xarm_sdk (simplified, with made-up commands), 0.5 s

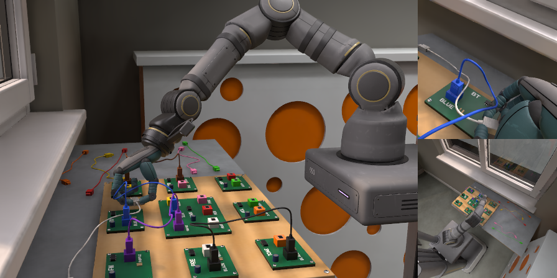R 575 109 833, -4 42 -91, 99 10 0, 4, tips 15 27 91, 15 48 92, 6 38 53. Base. Camera 582 909 1133, -17 -96 -22, -98 18 -1
arm.set_servo_cartesian([574.7, 108.9, 832.9, 179.7, -25.1, 95.9])
arm.set_gripper_position(41)
arm.move_thumb(15.2, 26.5, 90.7)
arm.move_index(15.4, 48.1, 91.8)
arm.move_middle(5.6, 37.8, 52.5)
base.move(0.0, 0.0, 0.0)

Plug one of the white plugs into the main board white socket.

arm.set_servo_cartesian([573.8, 109.2, 821.3, 179.8, -25.2, 95.9])
arm.set_gripper_position(0)
arm.move_thumb(15.1, 31.6, 88.6)
arm.move_index(16.3, 43.1, 89.5)
arm.move_middle(5.6, 37.8, 53.5)
